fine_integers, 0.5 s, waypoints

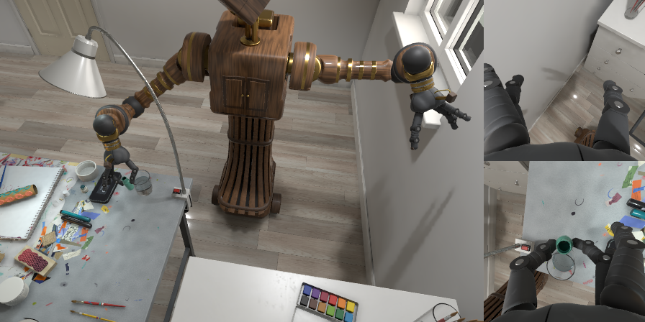R 560 -397 167, 33 23 -91, 27 -95 -14, 21, tips 0 -20 145, 23 78 145, 0 18 146, -23 78 145. L 448 624 484, 45 46 -77, 55 -82 -17, 126, tips 0 76 145, 23 -102 129, 0 -74 147, -23 -102 129. Camera 1242 157 1179, -64 -10 -76, -16 99 1
55965,-39733,16729,-28749,-3652,-5466,2076,0,-1998,14463,2303,7789,14497,0,1848,14630,-2303,7789,14497,44773,62383,48401,-25746,-7015,-8295,12610,0,7554,14499,2303,-10248,12934,0,-7408,14654,-2303,-10248,12934

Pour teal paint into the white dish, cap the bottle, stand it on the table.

54181,-47063,16089,-28869,5253,-3221,660,0,-436,13877,2303,7878,14475,0,-484,13610,-2303,7878,14475,44741,62379,48420,-25743,-7018,-8301,12610,0,7576,14485,2303,-10235,12863,0,-7410,14652,-2303,-10235,12863
